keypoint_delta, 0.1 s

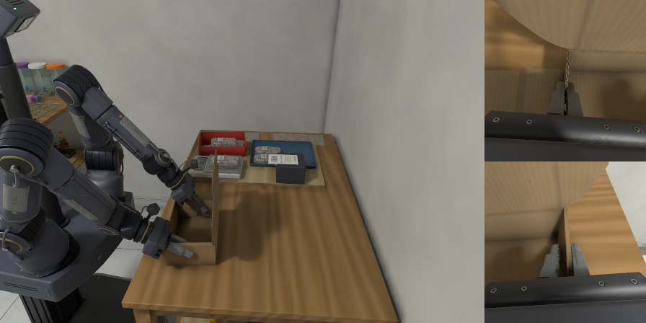R -149 689 736, 87 50 0, 1 -2 -100, 17. L -128 700 949, 63 78 -3, -5 0 -100, 2. Base. Camera 741, 0 48 88, 100 0 0

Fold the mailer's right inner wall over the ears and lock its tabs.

R504497500497507490496506499 L499500499500501494501501503 B500500500
